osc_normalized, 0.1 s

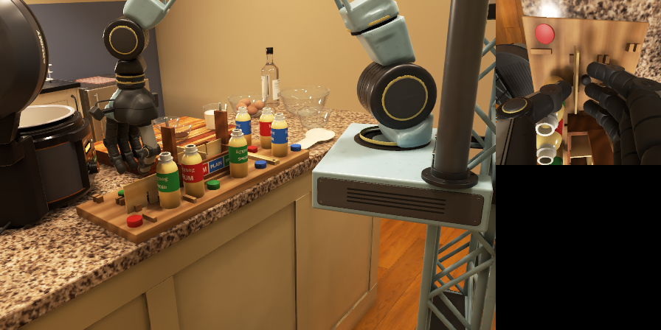R 587 222 139, 9 -2 -100, 95 -29 9, 17, tips 0 -22 176, 30 19 178, 0 19 178, -30 19 178. Camera -44 982 470, 40 -85 -34, -91 -41 -5

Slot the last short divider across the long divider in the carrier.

[0.004, -0.004, -0.059, 0.000, 0.000, 0.000, 0.77, 0.000, 0.000, 0.000, 0.000, 0.000, 0.000, 0.000, 0.000, 0.000, 0.000, 0.000, 0.000]
